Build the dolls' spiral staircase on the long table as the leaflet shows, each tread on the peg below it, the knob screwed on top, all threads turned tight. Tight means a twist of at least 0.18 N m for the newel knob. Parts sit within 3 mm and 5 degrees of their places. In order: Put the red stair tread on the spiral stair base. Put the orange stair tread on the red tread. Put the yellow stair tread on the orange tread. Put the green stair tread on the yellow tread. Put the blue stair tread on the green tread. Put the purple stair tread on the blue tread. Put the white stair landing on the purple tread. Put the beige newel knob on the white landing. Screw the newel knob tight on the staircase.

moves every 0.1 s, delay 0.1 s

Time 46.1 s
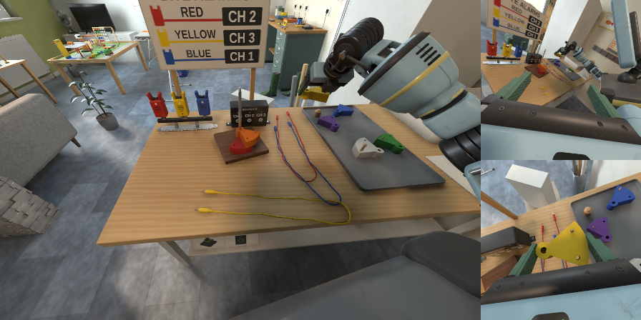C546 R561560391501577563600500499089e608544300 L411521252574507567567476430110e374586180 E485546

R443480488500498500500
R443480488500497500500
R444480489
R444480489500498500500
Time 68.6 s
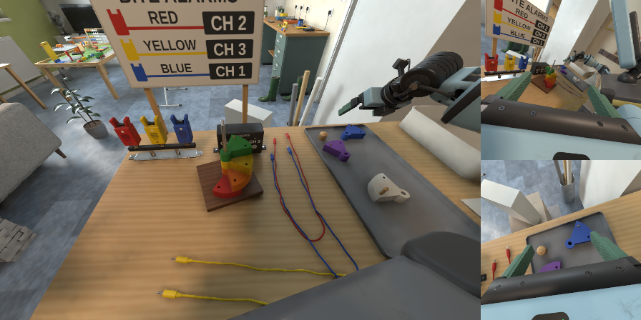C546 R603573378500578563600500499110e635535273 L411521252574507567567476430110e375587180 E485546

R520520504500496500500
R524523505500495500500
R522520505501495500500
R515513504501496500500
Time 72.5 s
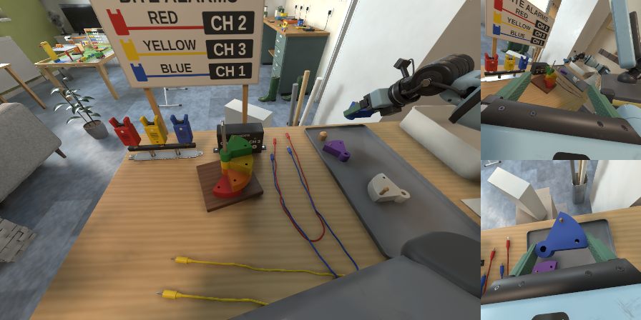C546 R602571377488577562598500519089e636536271 L411521252574507567567476429110e375586180 E485546

R455455482500489500500
R455455482500489500500
R455457483500489500500
R452461482500488500500e489482512
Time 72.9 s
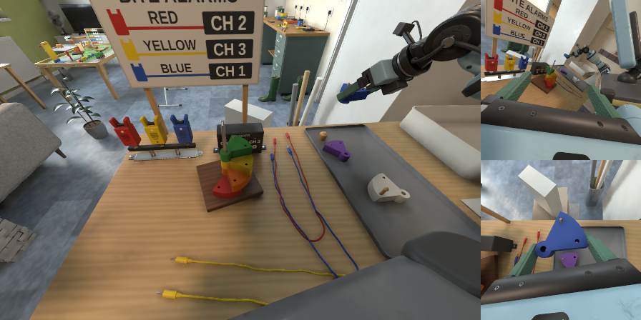C546 R583551370478577560594500534089e634531274 L411521252574507567567476430110e375586180 E485546

R450469480499487500500e488481512
R446481478500486500500
R443491477500486500500
R440497476500485500500
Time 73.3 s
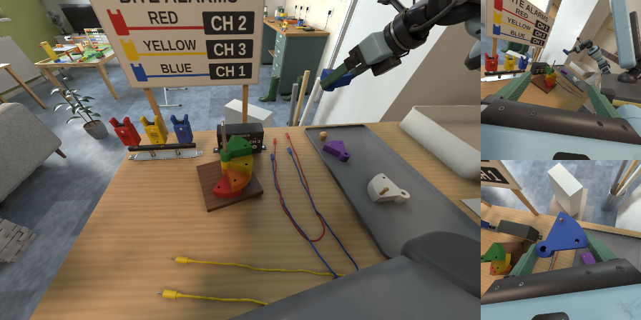C546 R560540361468578554585499552089e629525279 L411521252574507567567476430110e375586180 E485546

R439499476500485501500e483489516
R439500475500485501500e480488517
R439500475500484500500e477489519
R439500475500484500500e474489520
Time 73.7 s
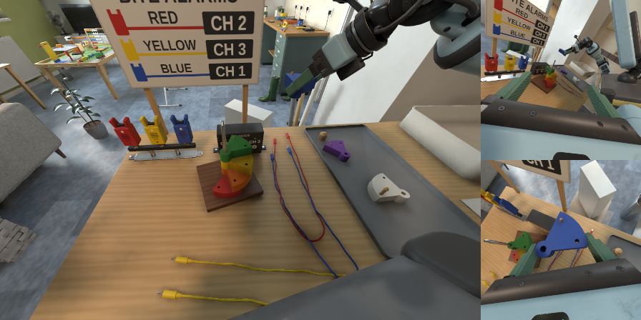C546 R533539350456578545572500570089e622520286 L411521252574507567567476430110e375586180 E485546

R439499475500485500500e470489521
R440500474500485500500e467490521
R440500475500485501500e464490520
R442499476500485501500e463491518
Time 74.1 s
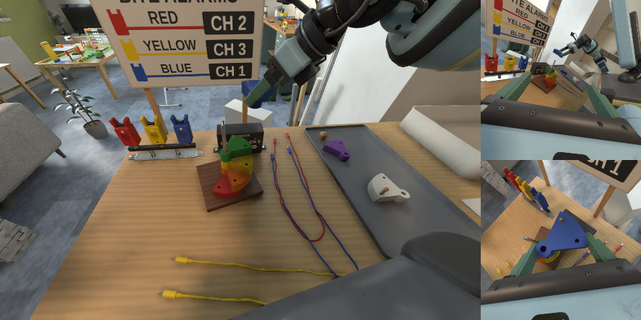C546 R507539339447578534553499584089e609515295 L411521252574507567567476430110e375587180 E485546

R447499477500486500500e463493516
R460500482500490500500e472495511
R474500489500494501500
R488500495500497501500
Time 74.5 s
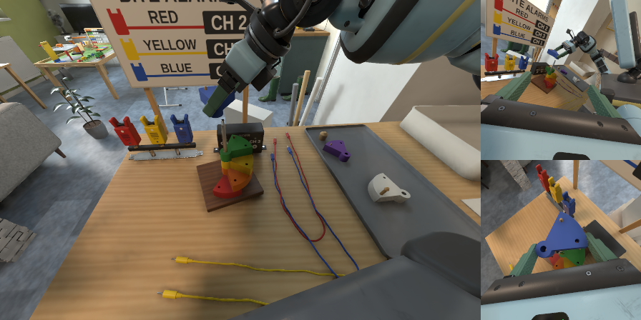C546 R486539330442578524538500593089e594512302 L411521252574507567567476430110e375586180 E485546

hold
R500499500
hold
hold
hold
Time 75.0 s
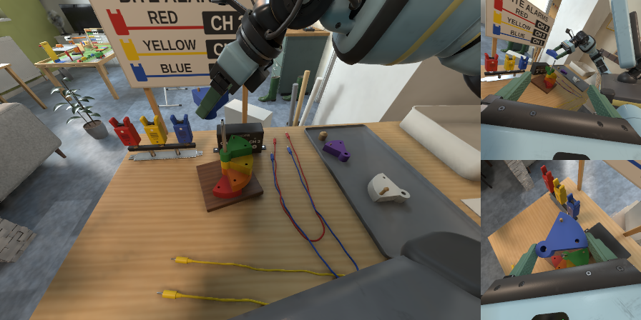C546 R484539329441578523536500593089e591512303 L411521252574507567567476430110e375586180 E485546

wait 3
R504501503
R507502505500501500500
R511504508500502500500
R513506510500502500500
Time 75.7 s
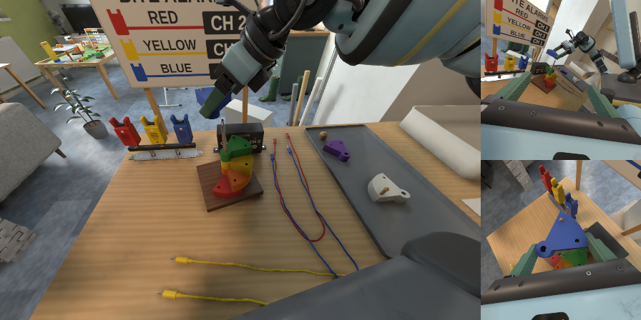C546 R486540331441578524537500593089e592512303 L411521252574507567567476430110e375586180 E485546

R511508508500502500500
R507509504
R503509501
R500508500
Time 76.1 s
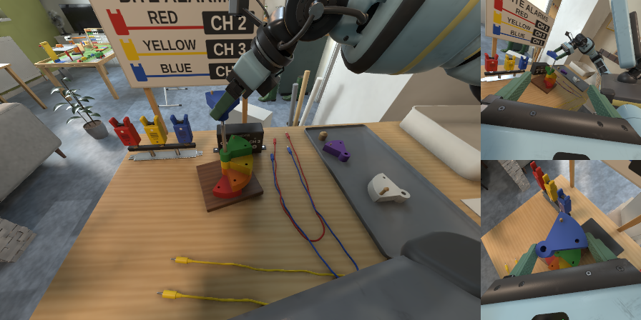C546 R490543334442578525539500592089e596515302 L411521252574507567567476430110e375586180 E485546

R500506501
R500504501
hold
hold
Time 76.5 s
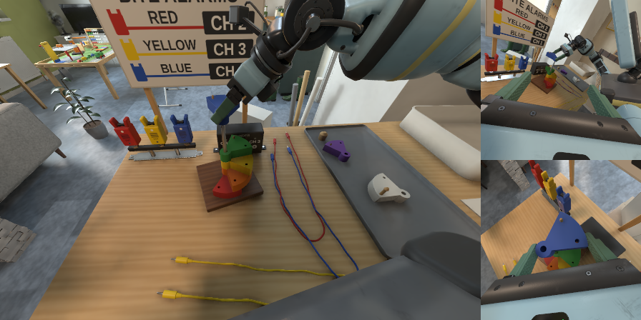C546 R490546334442578525539500592089e596516302 L411521252574507567567476430110e375586180 E485546

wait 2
R500503500
R500507500
R500514500
R500521500
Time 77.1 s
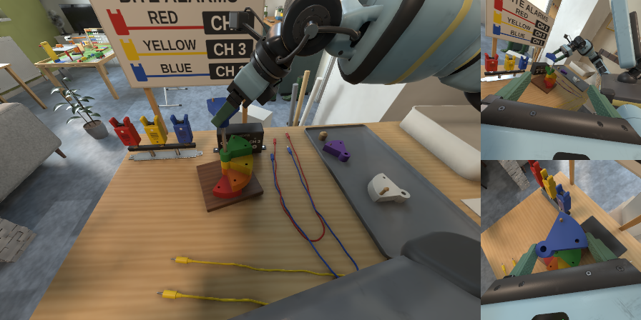C546 R490548334442578525539500592089e596517303 L411521252574507567567476430110e375586180 E485546

R500529501e503508501
R500533501e503512502
R500530501e503512502
R500525501
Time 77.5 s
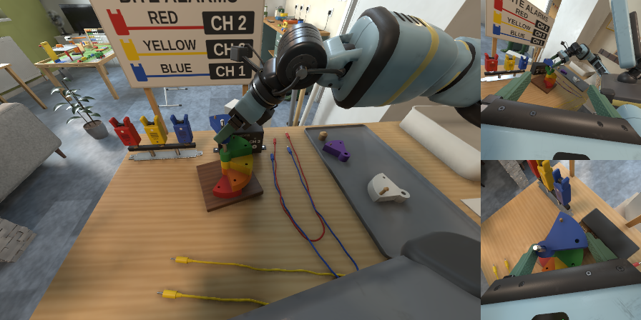C546 R490561334442578525539500592089e597521304 L411521252574507567567476430110e375586180 E485546

R500517501
R500512501
R500507501
R500504501
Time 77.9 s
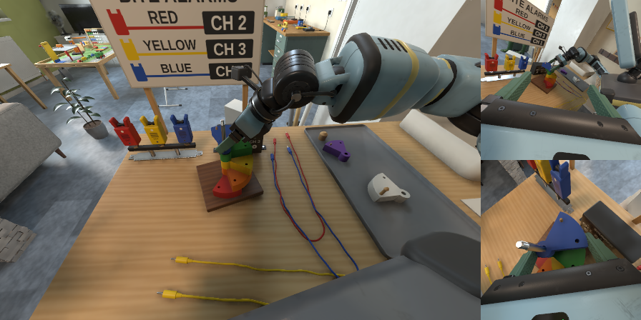C546 R490567334442578524539500592089e598525304 L411521252574507567567476430110e375586180 E485546

hold
hold
R500502501501501499521
hold
R500501501
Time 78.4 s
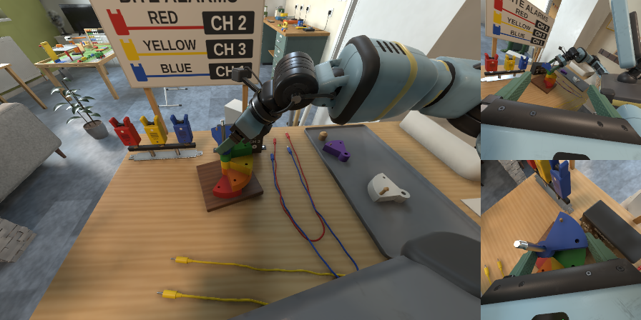C546 R490568334442577525539500592092e598525304 L411521252574507567567476430110e375586180 E485546

hold
hold
hold
R505495498
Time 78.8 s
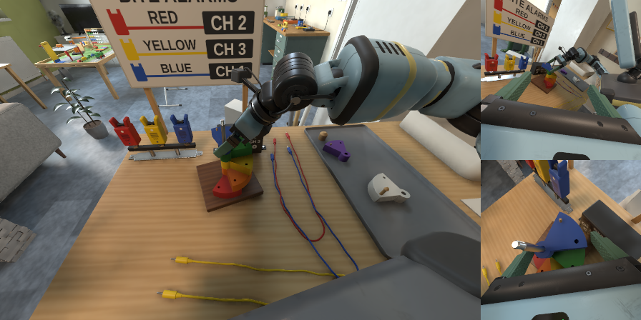C546 R490568334442578526540499592110e598525304 L411521252574507567567476430110e375586180 E485546

R511490495500500500497
R521485493
R529484492500502500484
R538496497499506500500
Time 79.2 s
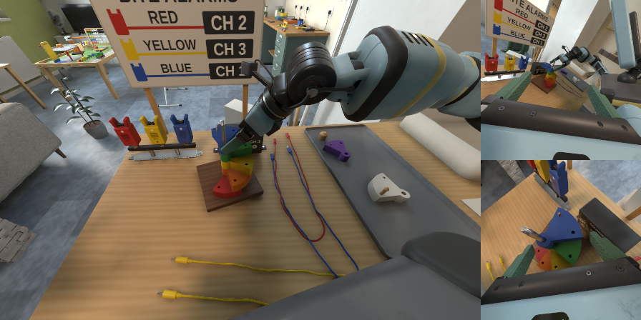C546 R497563332442578526540499592100e602524302 L411521252574507567567476430110e375586180 E485546

R544510502499509499476e534508479
R549525507499513499500e535511476
R550531510499515499478
R552531511499515499500
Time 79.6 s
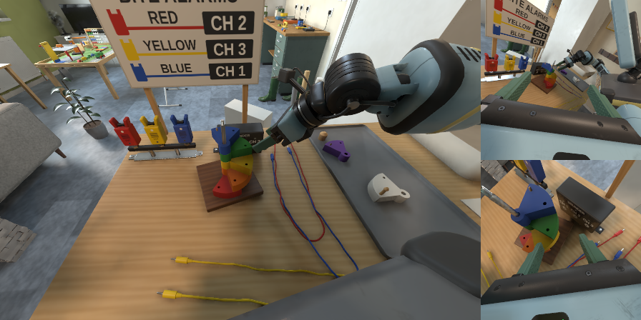C546 R516569333448578534554500584062e617527293 L411521252574507567567476429110e375587180 E485546

R555526512499516498496
R559517512499517498500
R560508512499518499500
R563504513499519499500
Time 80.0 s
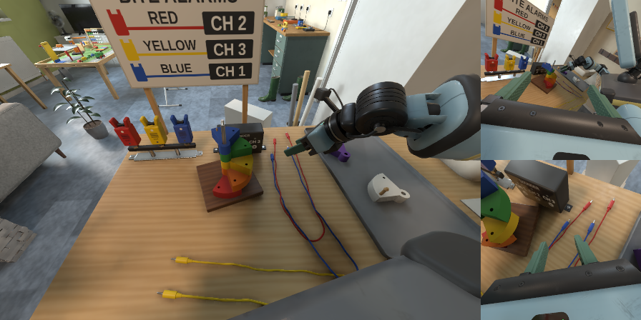C546 R541579338459580544573500568051e630535280 L411522252574507567567476430110e375587180 E485546

R563503513498519499500
R563505513498519499500
R561507512498518499500
R560509511499517499500
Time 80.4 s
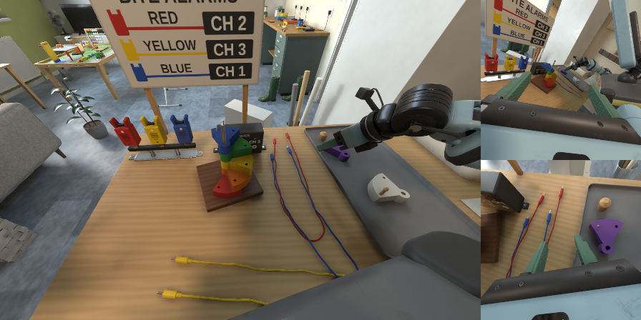C546 R568581344473581552589500545051e640539265 L411522252574507567567476430110e375587180 E485546

R555509510499516499500
R542507508499513499500
R527505506499509499500
R513502503
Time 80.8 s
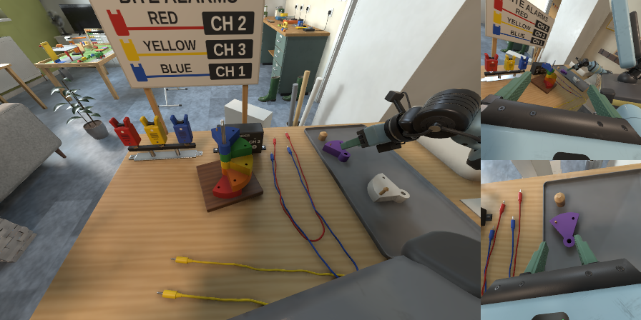C546 R589584348486582555597500525051e643541256 L411521252574507567567476430110e375587180 E485546

R504500501500501500500
R500500500
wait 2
R500500500
R500503501
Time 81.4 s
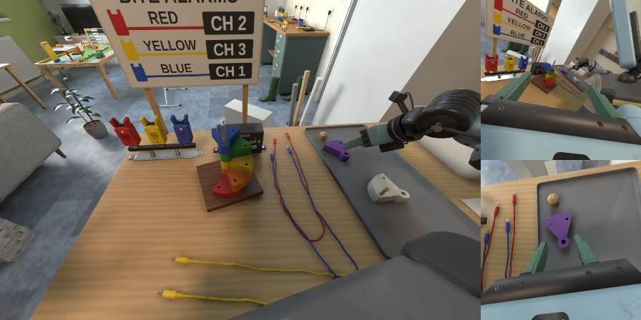C546 R591584348487582555597500523051e643541255 L411522252574507567567476430110e375587180 E485546

R500508502
R499515504
R499522505
R499526505
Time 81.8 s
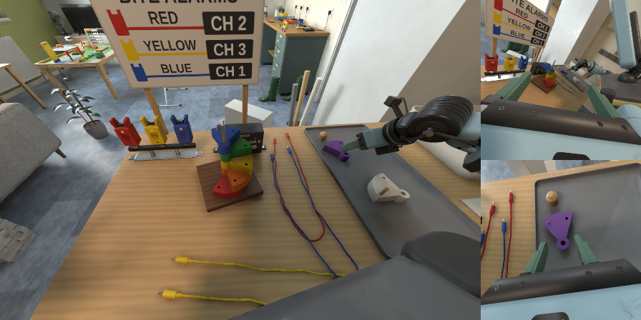C546 R591589349487582555597500523051e643541256 L411522252574507567567476430110e375587180 E485546

R500525503
R500521501
R500514500
R500507500
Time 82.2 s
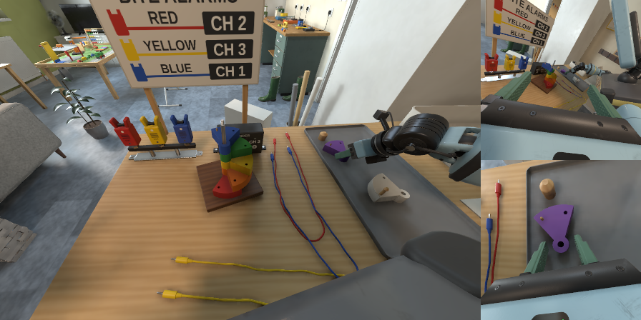C546 R591599351487582555597500523051e642542258 L411522252574507567567476430110e375587180 E485546

R500503500
hold
hold
R500500500500500500460
R500500500500500500460
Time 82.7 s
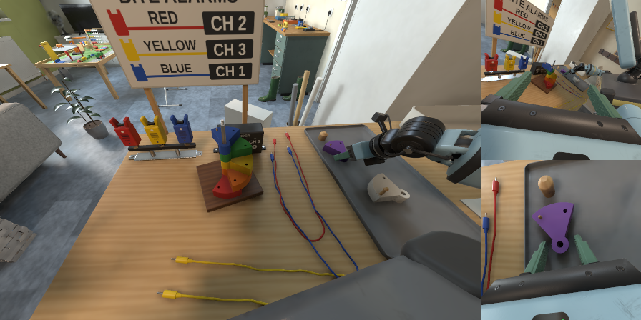C546 R591600351487582555597500523051e642542258 L411522252574507567567476430110e375587180 E485546

R500500500500500500460
R500500500500500500471
hold
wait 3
R500492500
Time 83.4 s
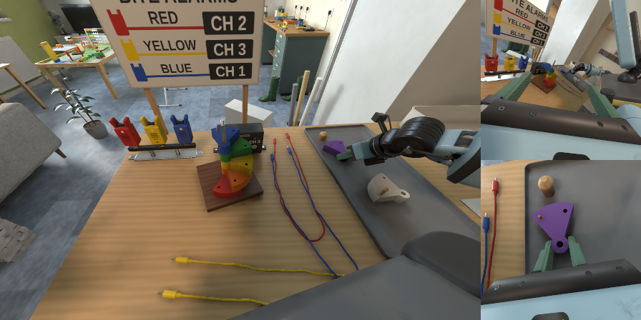C546 R591600351487582555597500523028e642542258 L411522252574507567567476430110e375587180 E485546

R499483500
R498471500
R495462501
R484462505500498500500
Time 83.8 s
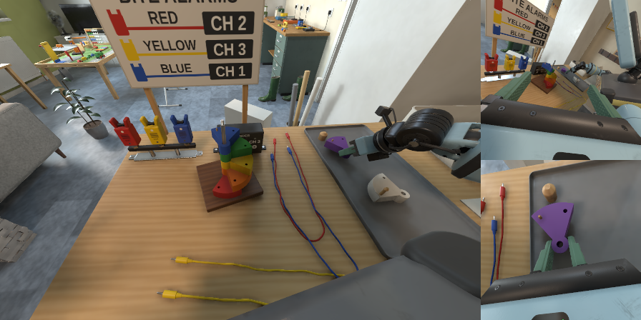C546 R591593351487582555597500523028e643541257 L411522252574507567567476430110e375587180 E485546

R471466509500496500500
R457472513500494500500
R447477515500493500500e479489540 Le500500500
R442478516501492500500
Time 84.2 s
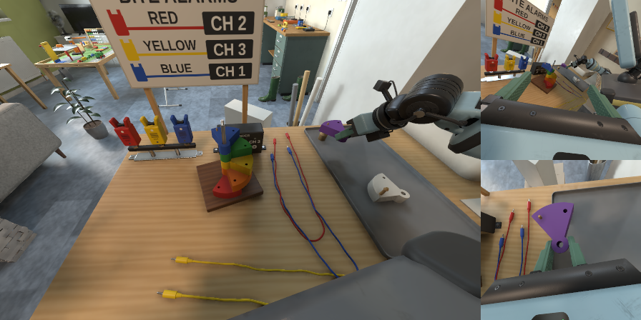C546 R579579354484583554596500528028e639539266 L411522252574507567567476430110e375587180 E485546

R442477515501492500500
R442479509500492500500
R441477505500491500500e468487534
R441476498501491500500e467484530
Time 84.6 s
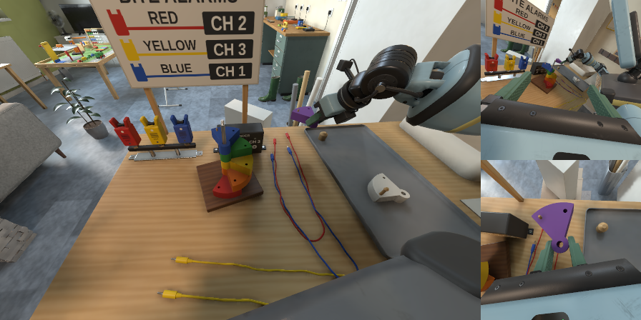C546 R554569360478583552592500540028e626534284 L411522252574507567567476430110e375587180 E485546

R441476492501491500500e468485526
R442476489500491501500e465483524
R443476487500491501500
R445477482500491500500
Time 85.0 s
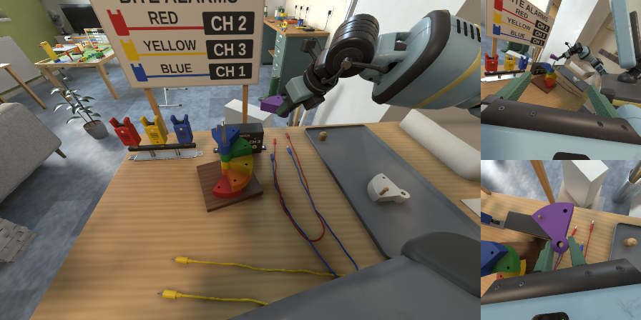C546 R528559358471582549586500552028e612527296 L411521252574507567567476430110e375587180 E485546

R448477476500492500500
R450478470500492500500
R451478467500492501500e467481509
R454479466500492501500e468480506
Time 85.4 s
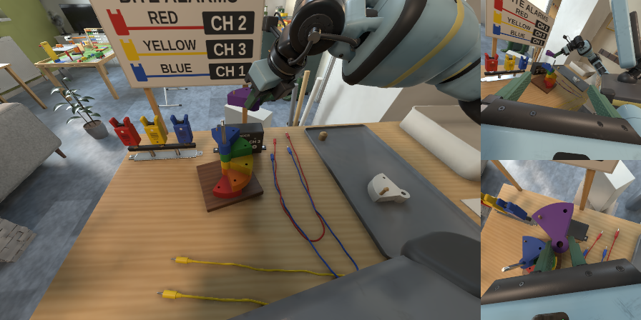C546 R505549348465583544578500562028e597520303 L411521252574507567567476430110e375586180 E485546

R458480468500492500500
R467485476500494500500
R479490485500496501500
R491496493
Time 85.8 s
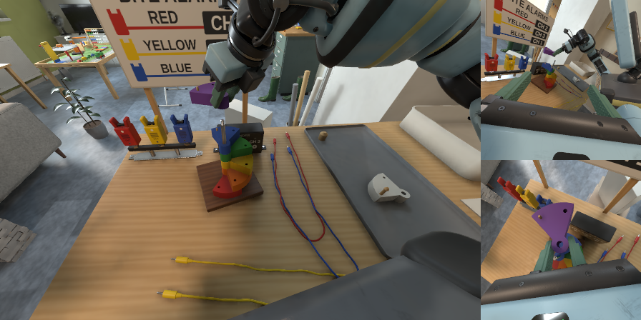C546 R487540335460582541571500570028e584513306 L411521252574507567567476430110e375586180 E485546

R498498498
hold
R500500500
hold
hold
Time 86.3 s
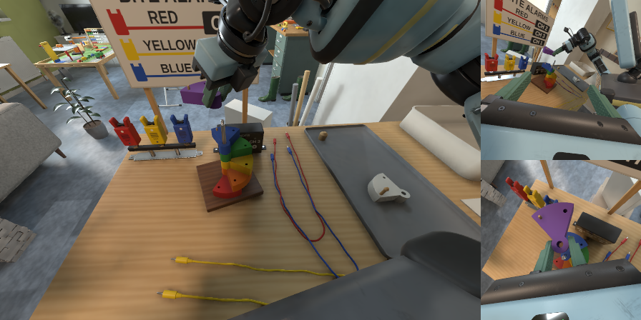C546 R484539333459582540570501571028e582512306 L411521252574507567567476430110e375586180 E485546

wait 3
R502501497500501499500
R505503493
R507505489501502500500
R509507488501502500500
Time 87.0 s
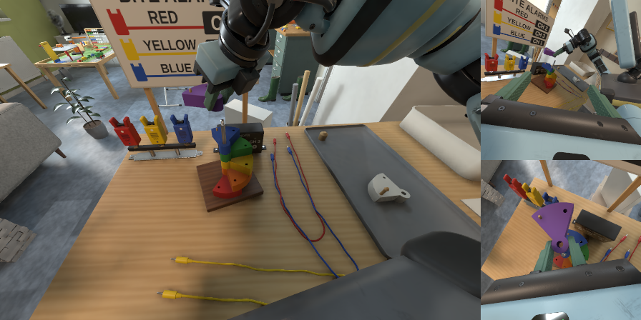C546 R486540331460583540571500570028e582512306 L411521252574507567567476430110e375586180 E485546

R507508490500502499500
R504509494
R502509497
R501508499
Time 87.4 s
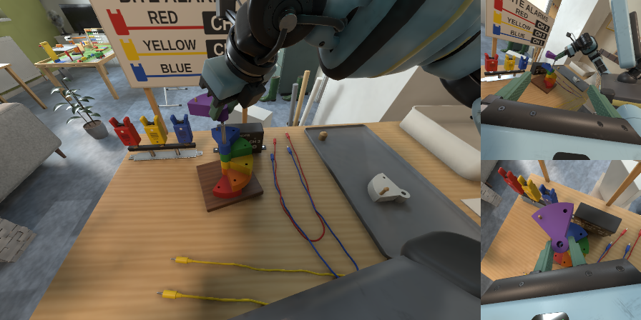C546 R488544327462583541573499569028e585513305 L411521252574507567567476430110e375586180 E485546

R500506500
R499504500
hold
R500500500
